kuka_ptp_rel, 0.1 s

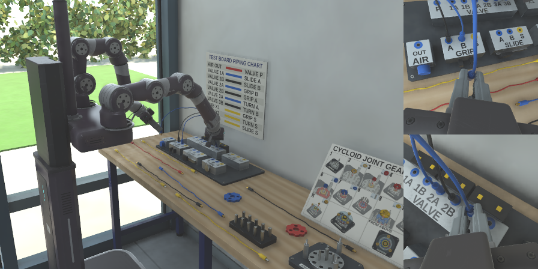R joints -6 87 -12 69 -92 -23 63, 674 -38 817, 49 45 -75, 68 -73 1, 12. L joints 4 -2 82 91 -35 -35 11, 431 140 892, 62 -29 -73, -39 -92 4, 12. Torso joints 742. Base. Camera -550 -1593 1517, 56 77 -31, 81 -59 1

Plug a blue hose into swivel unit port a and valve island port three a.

R: PTP_REL {A1 0.06, A2 0.32, A3 0.09, A4 -0.24, A5 0.41, A6 -0.03, A7 -0.50}
R: GRIP(0.0)
L: PTP_REL {A1 -0.01, A2 -0.10, A3 0.02, A4 0.09, A5 0.04, A6 -0.02, A7 -0.04}
L: GRIP(0.3)
